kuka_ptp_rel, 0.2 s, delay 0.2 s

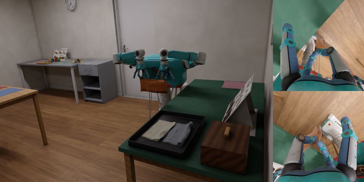R joints 105 37 -65 92 -75 101 85, 438 -57 210, 1 0 -100, -99 10 -1, 0, tips 0 -13 120, 75 0 122, 0 0 118, -76 0 122. L joints 100 53 -65 96 -74 101 62, 464 165 212, -1 -1 -100, 100 -9 0, 0, tips 0 0 118, 83 0 119, 0 -8 121, -76 0 122. Torso joints 320. Base. Camera 2009 723 635, -84 -45 -29, -45 89 -8

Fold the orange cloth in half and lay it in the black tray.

R: PTP_REL {A1 0.28, A2 -0.20, A3 0.03, A4 0.24, A5 0.10, A6 0.07, A7 0.52}
L: PTP_REL {A1 -0.08, A2 0.58, A3 0.21, A4 0.78, A5 0.16, A6 -0.09, A7 0.24}
SET_base({forward 1.2, left -0.8, turn_left 0.73})
